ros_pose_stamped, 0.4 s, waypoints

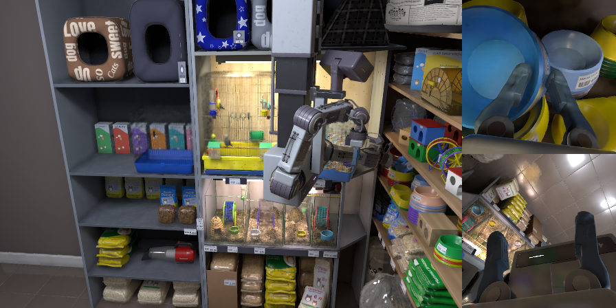R 254 17 358, 0 0 -100, 0 -100 0, 72. L 416 618 147, 94 20 -27, 14 -96 -23, 17. Base. Camera 451 -1453 894, -43 84 -34, 89 45 -2
right_pose: {position: {x: 0.2542, y: 0.0174, z: 0.3582}, orientation: {x: -1.000, y: 0.000, z: 0.000, w: 0.000}}
right_gripper: {position: 0.0720}
left_pose: {position: {x: 0.4160, y: 0.6178, z: 0.1467}, orientation: {x: -0.797, y: 0.009, z: -0.589, w: 0.135}}
left_gripper: {position: 0.0165}
base: {forward: 0.0000, left: 0.0000, turn_left: 0.000}

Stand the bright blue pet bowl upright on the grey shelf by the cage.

left_pose: {position: {x: 0.4153, y: 0.6158, z: 0.1516}, orientation: {x: -0.790, y: 0.018, z: -0.594, w: 0.148}}
left_gripper: {position: 0.0090}
base: {forward: 0.0000, left: -0.0001, turn_left: 0.000}
